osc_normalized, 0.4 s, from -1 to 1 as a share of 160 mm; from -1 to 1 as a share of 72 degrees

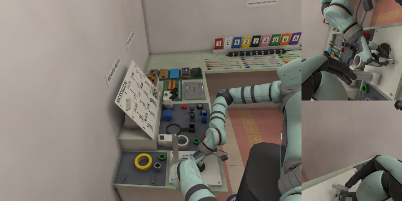R 404 122 860, 2 15 -99, 71 69 12, 2, tips 13 29 104, 13 50 105, 5 36 57. L 428 219 1003, 36 -1 -93, -4 100 -3, 40, tips 13 -13 104, 17 -66 106, 4 -66 105. Base. Camera 275 596 1681, 42 -66 -62, -88 -45 -12

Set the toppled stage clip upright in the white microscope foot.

[0.001, 0.011, 0.014, -0.132, -0.152, 0.081, 0.99, 0.000, 0.000, 0.000, 0.000, 0.000, 0.000, 0.000, 0.000, 0.000, 0.000, 0.000, 0.000, 0.000, 0.000, 0.000, 0.01, 0.000, 0.000, 0.000, 0.000, 0.000, 0.000, 0.000, 0.000, 0.000, 0.000, 0.000, 0.000]
